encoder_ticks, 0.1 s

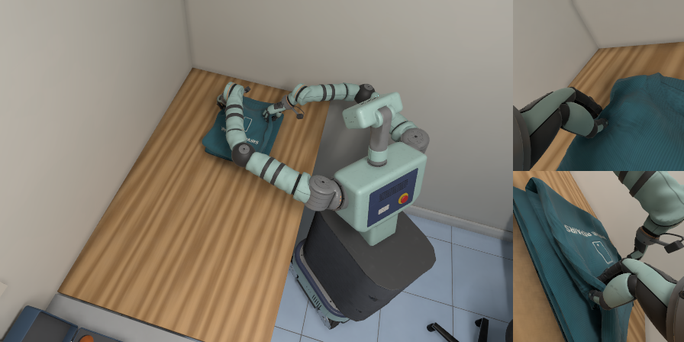R joints 108 29 -67 81 91 -64 32, 607 138 863, 13 7 -99, 45 88 12, 3, tips 14 35 102, 16 50 105, 3 50 105. L joints 101 60 -64 63 96 -84 77, 759 280 864, -3 -19 -98, -93 -36 10, 1, tips 14 -36 102, 17 -50 104, 3 -51 104. Torso joints 88. Base. Camera -260 786 2061, 46 -31 -83, -50 -86 5
3282,2373,1290,2965,3084,1317,2411,3,14,35,102,16,50,105,3,50,105,3201,2726,1317,2769,3138,1098,2927,1,14,-36,102,17,-50,104,3,-51,104,88,0,0,2048

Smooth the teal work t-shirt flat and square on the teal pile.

3285,2381,1294,2970,3093,1311,2411,0,15,48,97,17,37,100,3,45,102,3208,2717,1318,2751,3141,1093,2918,1,15,-48,97,17,-39,100,4,-46,102,88,0,0,2048
